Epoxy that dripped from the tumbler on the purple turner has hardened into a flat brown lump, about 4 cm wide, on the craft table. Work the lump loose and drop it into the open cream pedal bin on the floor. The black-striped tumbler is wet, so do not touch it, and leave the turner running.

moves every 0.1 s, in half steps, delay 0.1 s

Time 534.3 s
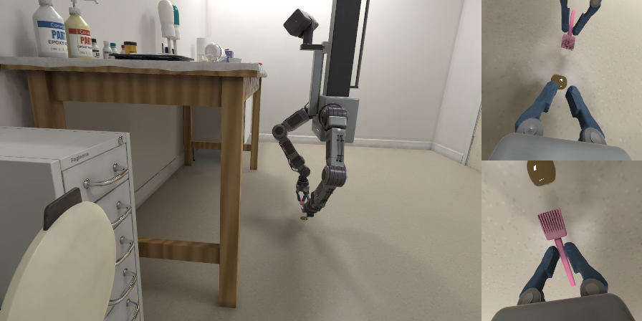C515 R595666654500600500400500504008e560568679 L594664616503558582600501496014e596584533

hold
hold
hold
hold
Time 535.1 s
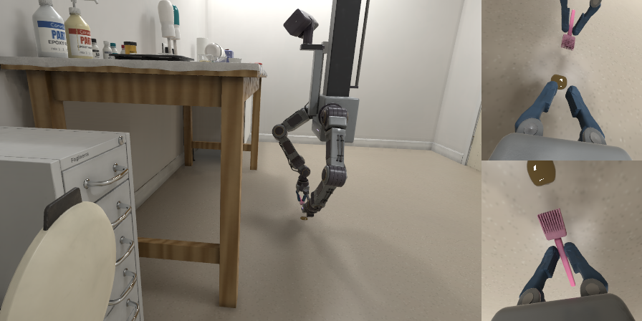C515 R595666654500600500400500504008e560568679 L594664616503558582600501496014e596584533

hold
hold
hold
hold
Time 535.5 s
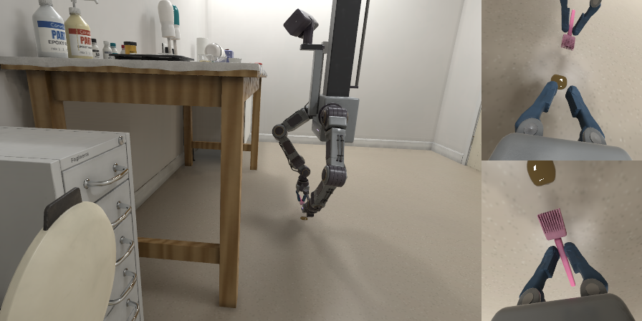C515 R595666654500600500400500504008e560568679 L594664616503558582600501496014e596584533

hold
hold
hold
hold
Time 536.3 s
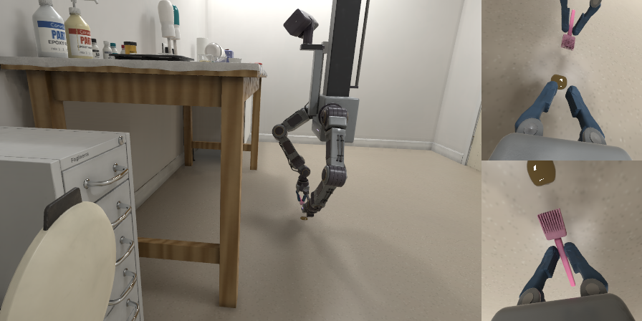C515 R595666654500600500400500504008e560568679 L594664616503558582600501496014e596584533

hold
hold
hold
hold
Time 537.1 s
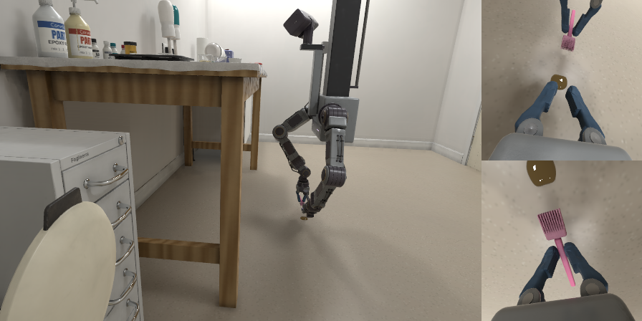C515 R596667653500600501400500505008e561569678 L594666617503557582600501495014e596585534

R504540471513504500500 L502548519500504500500
R505542474513504500500 L502550519500504500500
R506538478509504500500 L501544516500504500500
R504532486506504501500 L501536512498504499500
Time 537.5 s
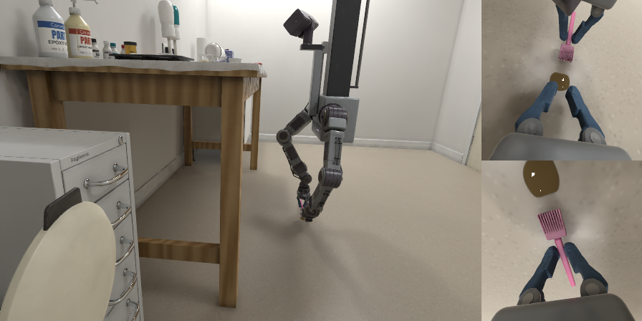C515 R597675649501600509400501507008e566574671 L595674620505557582600501493014e595589542

R501520494 L500524509
R501512498 L500514504
R500506500
L500502500
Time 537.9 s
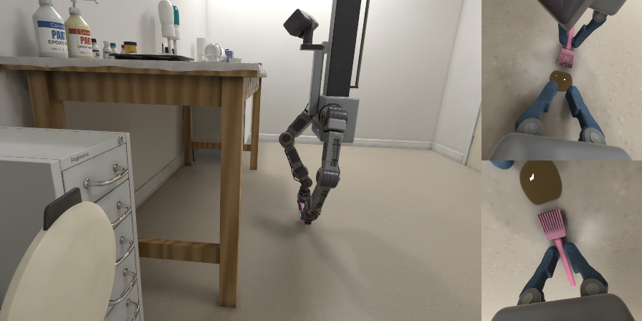C515 R597678647501599511400500508008e569577668 L595678621507557582600500492014e595591548

hold
hold
hold
hold
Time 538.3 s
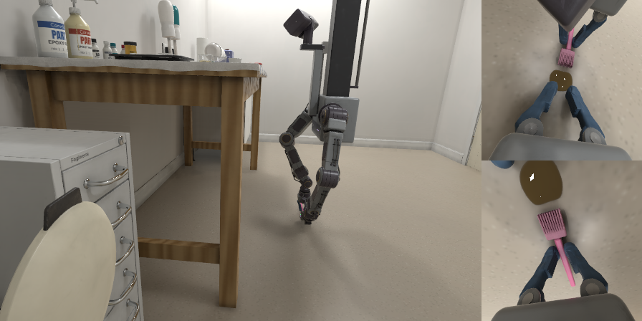C515 R597678647501599510400500508008e570577668 L595678621507558581600500492014e595592548

R500502500 L500504500
R500506500 L500506500
R500508500 L502510501
R500508500 L502508501
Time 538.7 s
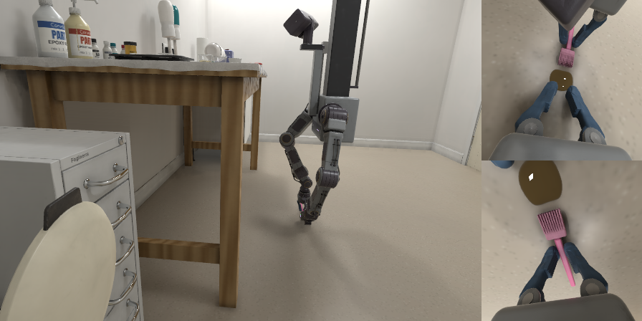C515 R597679647501599511400500508008e570578668 L595679621507558581600500492014e595592548

L500506500
hold
hold
hold
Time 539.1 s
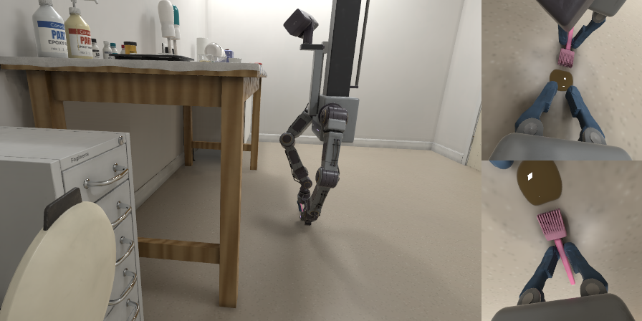C515 R597680647501599510400500508008e570578668 L595679621507557582600500492014e595592549

hold
hold
hold
hold
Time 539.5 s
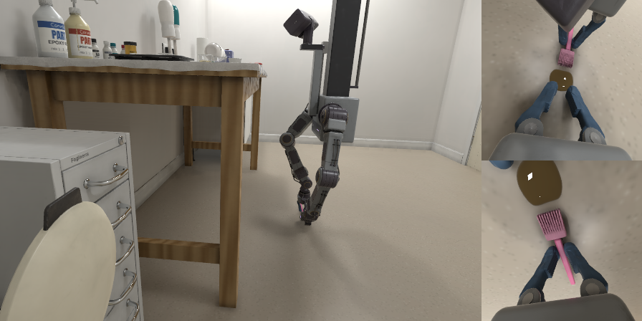C515 R597680647501599510400500508008e570578668 L595679621507557582600500492014e595592549

hold
hold
hold
hold
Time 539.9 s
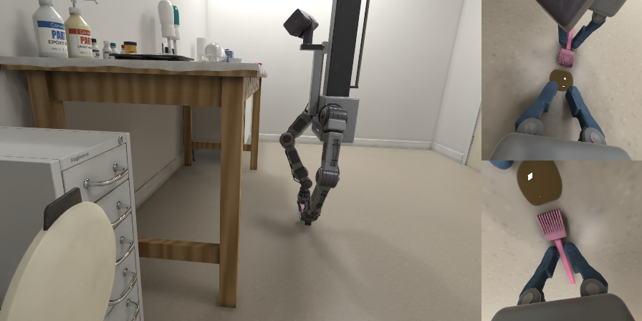C515 R597680647501599510400500508008e570578668 L595679621507557582600500492014e595592549

hold
hold
hold
hold
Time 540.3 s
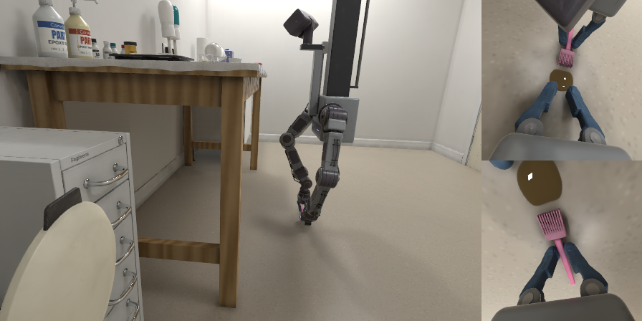C515 R597680647501599510400500508008e570578668 L595679621507557582600500492014e595592549

hold
hold
hold
R499502497
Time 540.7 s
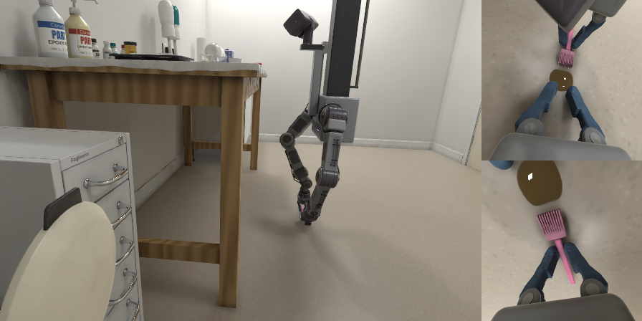C515 R597680647501599510400500508008e570578668 L595679621507557582600500492014e595592549

R500502496 L497504501
R500502491498500499500
R499502488 L497502503
R497502488497500501500 L496504505
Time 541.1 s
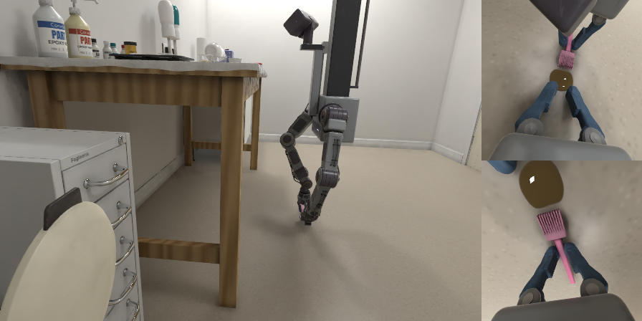C515 R597680646501600510400500508008e571578667 L595679621507557582600500492014e595592549

R496500489497500501500
R498500490 L496506505
R498500490497500501500
hold
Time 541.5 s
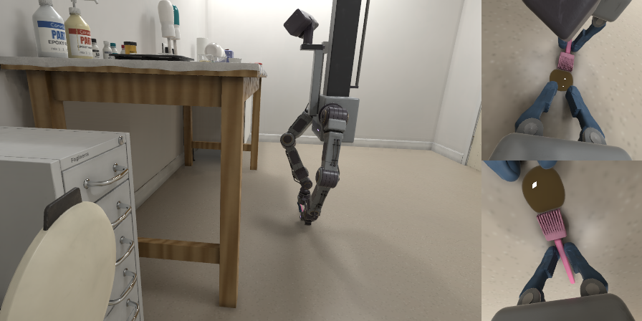C515 R597680645501600509400500508008e571578667 L595679621507558581600500492014e594592549

hold
R498500490
hold
hold
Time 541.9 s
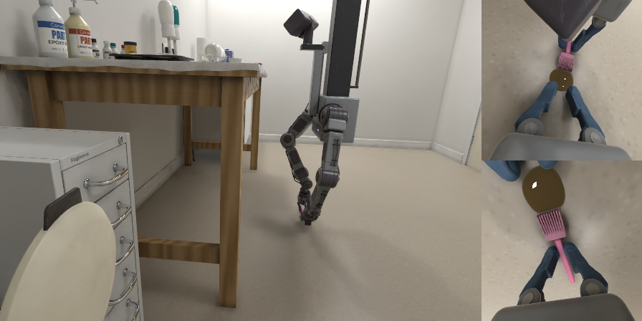C515 R597680645500600509400500508008e571578667 L595679621507558581600500492014e594592549

hold
hold
hold
hold
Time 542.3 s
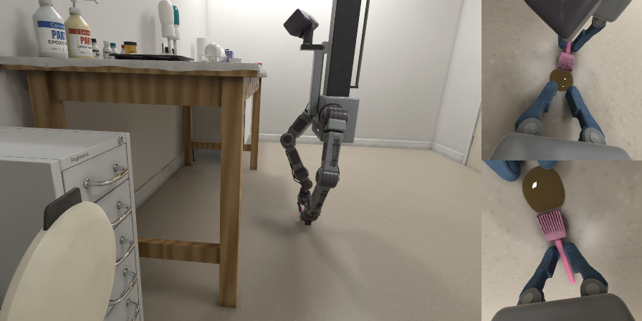C515 R597680645500600509400500508008e571578667 L595679621507558581600500492014e594592549

hold
hold
hold
hold
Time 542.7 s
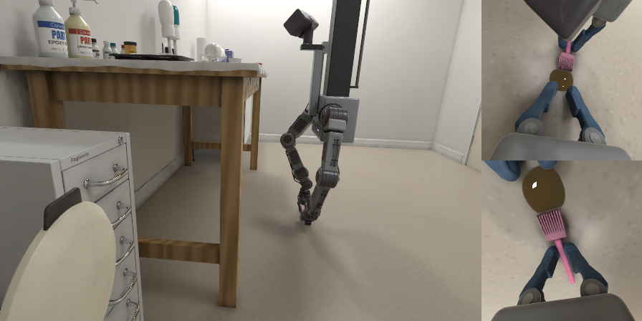C515 R597680645500600509400500508008e571578667 L595679621507558581600500492014e594592549

hold
hold
hold
hold
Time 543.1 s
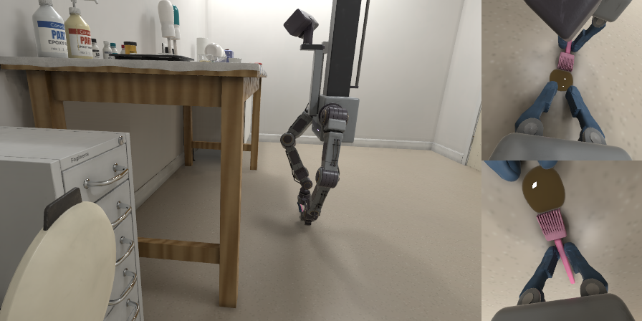C515 R597680645500600509400500508008e571578667 L595679621507558581600500492014e594592549

hold
hold
hold
hold
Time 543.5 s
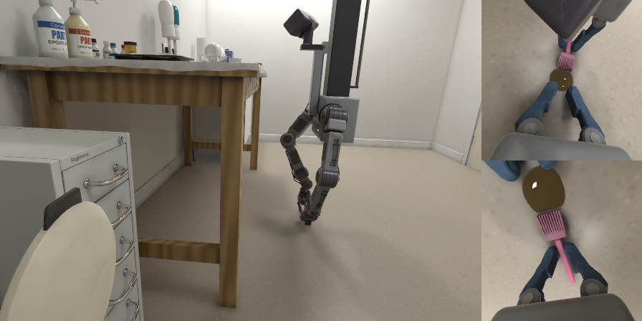C515 R597680645500600509400500508008e571578667 L595679621507558581600500492014e594592549

hold
hold
hold
hold
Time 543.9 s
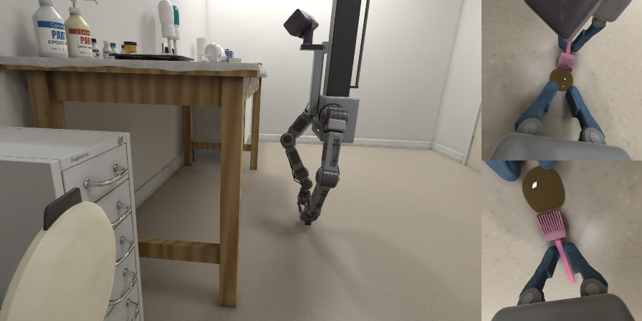C515 R597680645500600509400500508008e571578667 L595679621507558581600500492014e594592549

hold
hold
hold
hold
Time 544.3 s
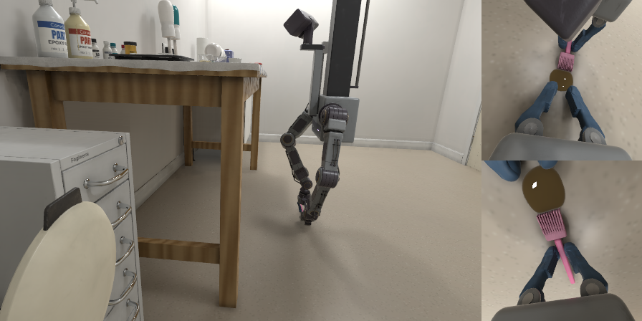C515 R597680645500600509400500508008e571578667 L595679621507558581600500492014e594592549

hold
hold
hold
hold
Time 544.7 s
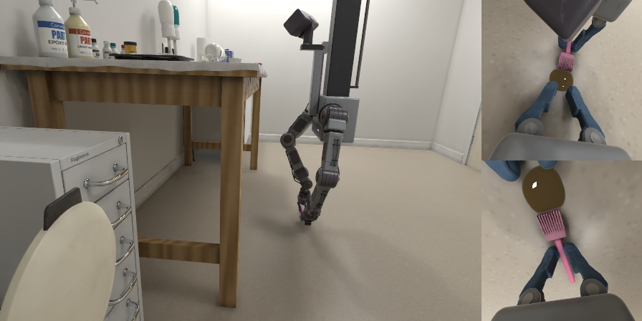C515 R597680645500600509400500508008e571578667 L595679621507558581600500492014e594592549

hold
hold
hold
hold
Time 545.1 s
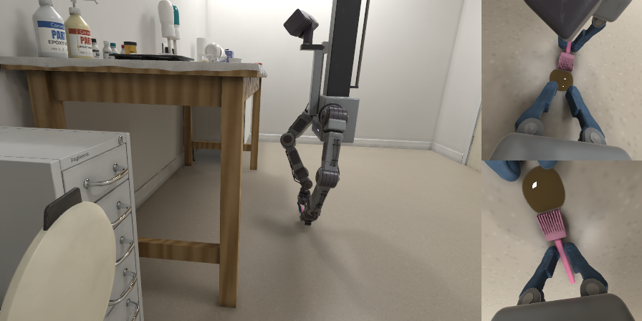C515 R597680645500600509400500508008e571578667 L595679621507558581600500492014e594592549

hold
hold
hold
hold
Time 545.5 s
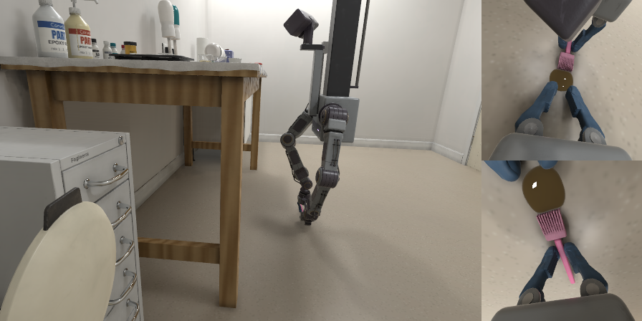C515 R597680645501600509400500508008e571578667 L595679621507558581600500492014e594592549

hold
hold
hold
hold
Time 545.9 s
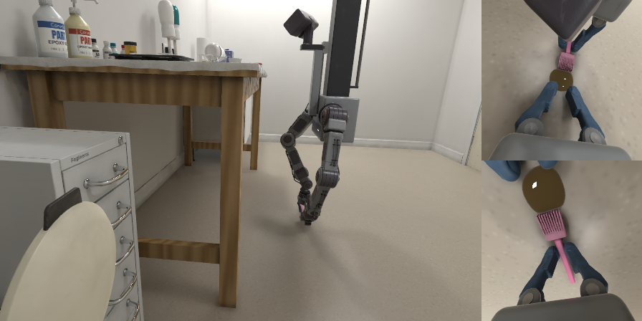C515 R597680645500600509400500508008e571578667 L595679621507558581600500492014e594592549

hold
hold
hold
hold
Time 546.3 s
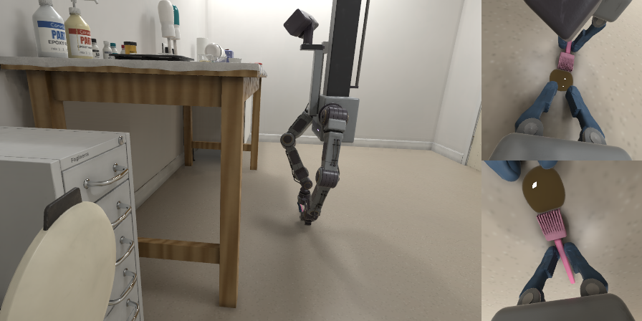C515 R597680645501600509400500508008e571578667 L595679621507558581600500492014e594592549

hold
hold
hold
hold
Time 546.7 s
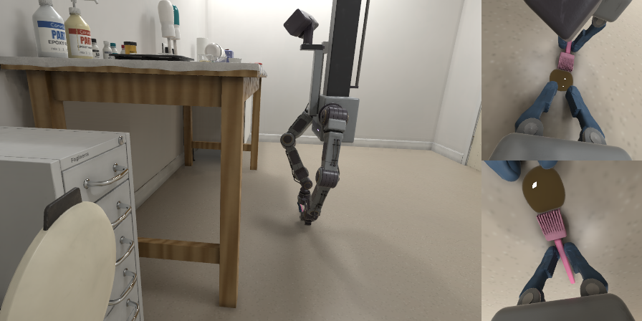C515 R597680645501600509400500508008e571578667 L595679621507558581600500492014e594592549

hold
hold
hold
hold
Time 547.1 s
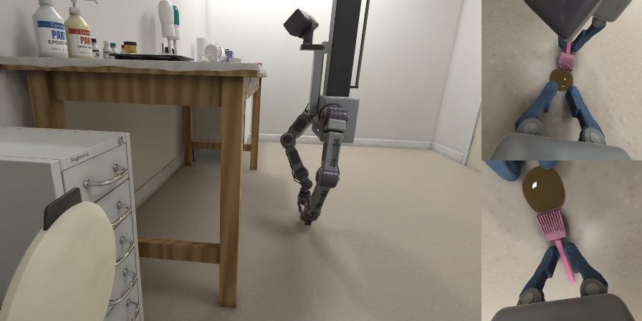C515 R597680645501600509400500508008e571578667 L595679621507558581600500492014e594592549

hold
hold
hold
hold
